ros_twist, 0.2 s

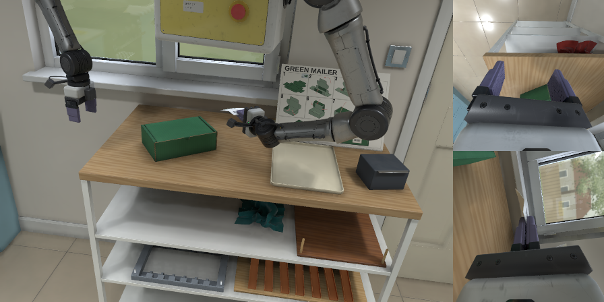R 266 -17 132, 72 69 0, 0 0 100, 0. L 31 480 137, 0 1 -100, 100 0 0, 80. Base. Camera -961 -282 659, 85 22 -48, 28 -96 6

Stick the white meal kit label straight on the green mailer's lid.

right_twist: {linear: {x: -0.104, y: 0.203, z: -0.008}, angular: {x: -0.02, y: 0.00, z: -0.01}}
right_gripper: {position: 0.000}
left_twist: {linear: {x: 0.000, y: 0.000, z: 0.000}, angular: {x: 0.00, y: 0.00, z: 0.00}}
left_gripper: {position: 0.080}
cmd_vel: {linear: {x: 0.000, y: 0.000}, angular: {z: 0.00}}
